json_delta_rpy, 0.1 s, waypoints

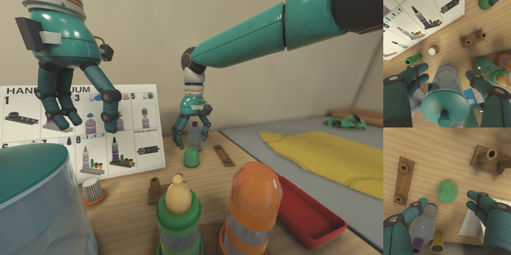R 585 -48 872, -2 2 -100, -46 89 2, 76, tips 0 -47 146, 12 46 146, -12 46 147. L 431 150 994, 1 2 -100, -32 -95 -2, 71, tips 0 45 146, 12 -44 147, -12 -44 147. Base. Head -5 21. Camera 201 -9 1064, 93 -9 -35, -10 -100 0

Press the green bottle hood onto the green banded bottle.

{"right": {"position": {"x": -0.4, "y": -0.2, "z": -1.1}, "rotation": {"roll": 0.1, "pitch": -0.3, "yaw": 0.1}, "thumb": {"thumb_x": 0.0, "thumb_y": -0.2, "thumb_z": 0.0}, "index": {"index_x": 0.0, "index_y": -0.5, "index_z": -0.1}, "middle": {"middle_x": 0.0, "middle_y": 0.0, "middle_z": -0.1}}, "left": {"position": {"x": 23.1, "y": 52.0, "z": -28.0}, "rotation": {"roll": -0.2, "pitch": 0.2, "yaw": 8.4}, "thumb": {"thumb_x": 0.0, "thumb_y": 0.3, "thumb_z": 0.0}, "index": {"index_x": 0.0, "index_y": -0.1, "index_z": 0.0}, "middle": {"middle_x": 0.0, "middle_y": -1.0, "middle_z": -0.1}}, "base": {"forward": 0.3, "left": -0.7, "turn_left": 0.0}, "head": {"pan": 0.5, "tilt": -0.1}}
